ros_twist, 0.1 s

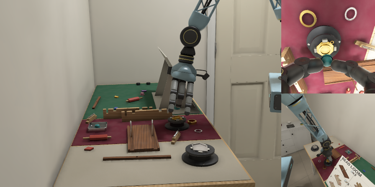R 519 217 88, 15 19 -97, -29 95 13, 13, tips 0 -21 159, 30 106 171, 0 15 160, -30 106 170. Base. Camera 225 1454 468, 33 -91 -25, -94 -33 -4

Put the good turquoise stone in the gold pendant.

twist: {linear: {x: 0.002, y: -0.004, z: -0.042}, angular: {x: 0.30, y: 0.06, z: 0.09}}
gripper: {position: 0.000}
thumb: {thumb_x: 0.000, thumb_y: 0.000, thumb_z: 0.000}
index: {index_x: 0.000, index_y: 0.000, index_z: 0.000}
middle: {middle_x: 0.000, middle_y: 0.000, middle_z: 0.000}
ring: {ring_x: 0.000, ring_y: 0.000, ring_z: 0.000}
cmd_vel: {linear: {x: 0.000, y: 0.000}, angular: {z: 0.00}}
